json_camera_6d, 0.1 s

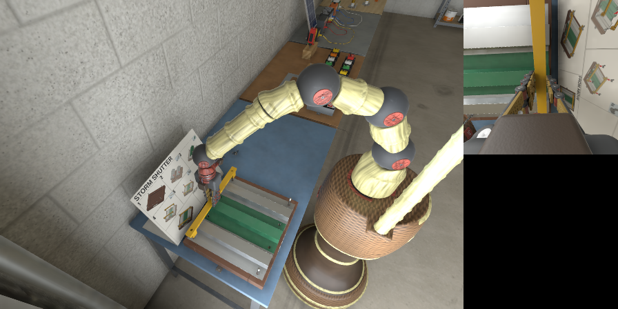R -85 187 1049, 3 66 75, -88 -34 34, 25. Base. Camera 1834, -3 -66 -75
{"arm": {"position": [-0.085, 0.187, 1.049], "rotation": [-0.481, 0.668, -0.567, -0.876, -0.344, 0.338], "gripper": 0.025}, "base": [0.000, 0.000, 0.000]}

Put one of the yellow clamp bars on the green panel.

{"arm": {"position": [-0.085, 0.189, 1.049], "rotation": [-0.481, 0.670, -0.566, -0.876, -0.344, 0.338], "gripper": 0.001}, "base": [0.000, 0.000, 0.000]}
